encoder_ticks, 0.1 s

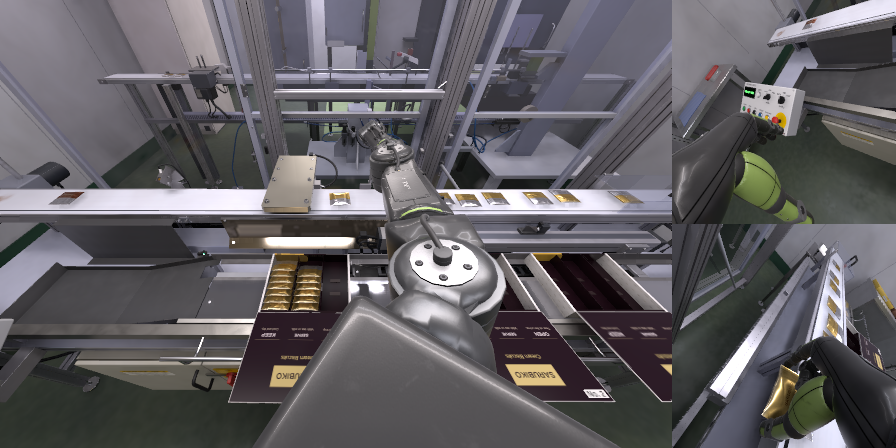R joints 75 61 -90 12 65 -91 96, 280 -779 125, -9 9 -99, -82 -57 2, 50, tips 15 3 125, 15 91 126, 6 44 71, -10 40 63, -21 39 57. L joints 82 59 -50 120 72 -100 52, 449 252 360, 0 0 -100, -100 0 0, 96, tips 15 12 123, 21 -106 124, 4 -106 125, -13 -107 122, -28 -104 102. Torso joints 388. Base. Head -56 45. Camera 67 -70 625, 40 -58 -71, -83 -56 0
2899,2747,1019,2188,2782,1016,3138,50,15,3,125,15,91,126,6,44,71,-10,40,63,-21,39,57,2986,2721,1480,3415,2863,907,2634,96,15,12,123,21,-106,124,4,-106,125,-13,-107,122,-28,-104,102,388,0,0,2048,1412,2560

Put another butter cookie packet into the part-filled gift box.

2900,2748,1019,2190,2783,1015,3138,50,15,2,124,15,91,125,6,44,75,-10,40,66,-21,39,60,2987,2721,1480,3414,2863,907,2634,96,15,12,123,21,-106,124,4,-106,125,-13,-107,122,-28,-104,102,388,0,0,2048,1414,2560
